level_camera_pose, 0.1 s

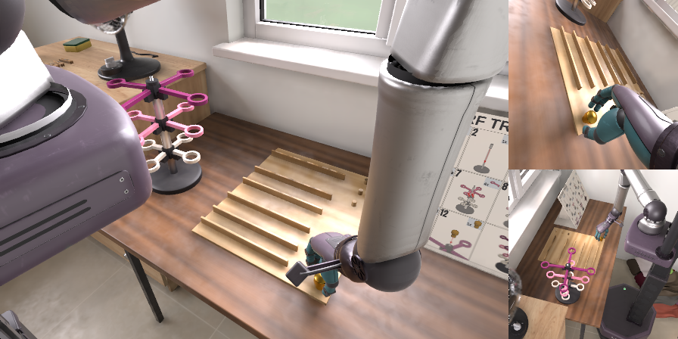R 112 527 339, 0 100 0, -21 0 98, 37, tips 15 21 125, 24 73 125, 6 73 125, -10 40 67, -22 39 60. Base. Camera 563, -2 61 79, 100 3 0
R528632335500600500479500598037t500500500i500500500m500500500r500500500l500500500 B500500500

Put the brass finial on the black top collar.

R528632335500600500479500598031t500506500i500495500m500495500
